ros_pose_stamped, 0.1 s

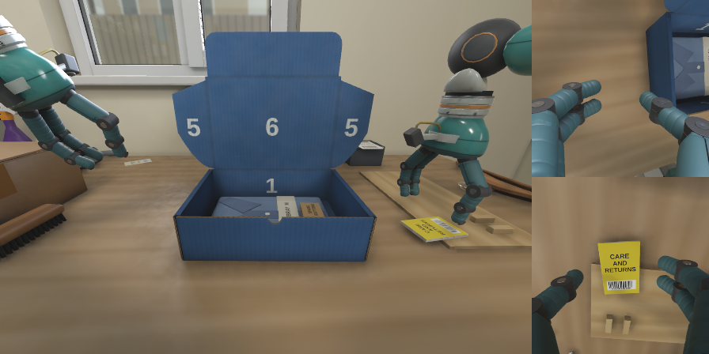R 531 -301 824, 0 0 -100, 98 18 0, 80, tips 0 -49 146, 12 47 147, -12 48 147. L 524 263 914, 35 -29 -89, -15 -96 25, 41, tips 0 29 146, 12 -28 146, -12 -28 147. Base. Head 0 22. Camera 196 0 1005, 93 0 -38, 0 -100 0
right_pose: {position: {x: 0.5308, y: -0.3011, z: 0.8239}, orientation: {x: 0.642, y: 0.767, z: 0.000, w: 0.001}}
right_gripper: {position: 0.0796}
right_thumb: {thumb_x: 0.0000, thumb_y: -0.0491, thumb_z: 0.1457}
right_index: {index_x: 0.0115, index_y: 0.0474, index_z: 0.1467}
right_middle: {middle_x: -0.0115, middle_y: 0.0479, middle_z: 0.1467}
left_pose: {position: {x: 0.5244, y: 0.2635, z: 0.9145}, orientation: {x: 0.972, y: -0.049, z: 0.185, w: 0.140}}
left_gripper: {position: 0.0406}
left_thumb: {thumb_x: 0.0000, thumb_y: 0.0294, thumb_z: 0.1456}
left_index: {index_x: 0.0115, index_y: -0.0283, index_z: 0.1465}
left_middle: {middle_x: -0.0115, middle_y: -0.0282, middle_z: 0.1465}
base: {forward: 0.0000, left: 0.0000, turn_left: 0.000}
head: {pan: 0.000, tilt: 0.385}

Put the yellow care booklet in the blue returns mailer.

right_pose: {position: {x: 0.5309, y: -0.3000, z: 0.8189}, orientation: {x: 0.643, y: 0.766, z: 0.000, w: 0.002}}
right_gripper: {position: 0.0800}
right_thumb: {thumb_x: 0.0000, thumb_y: -0.0494, thumb_z: 0.1457}
right_index: {index_x: 0.0115, index_y: 0.0475, index_z: 0.1465}
right_middle: {middle_x: -0.0115, middle_y: 0.0483, middle_z: 0.1467}
left_pose: {position: {x: 0.5244, y: 0.2635, z: 0.9143}, orientation: {x: 0.972, y: -0.049, z: 0.185, w: 0.140}}
left_thumb: {thumb_x: 0.0000, thumb_y: 0.0295, thumb_z: 0.1455}
left_index: {index_x: 0.0115, index_y: -0.0284, index_z: 0.1464}
left_middle: {middle_x: -0.0115, middle_y: -0.0283, middle_z: 0.1464}
base: {forward: 0.0002, left: 0.0001, turn_left: 0.000}
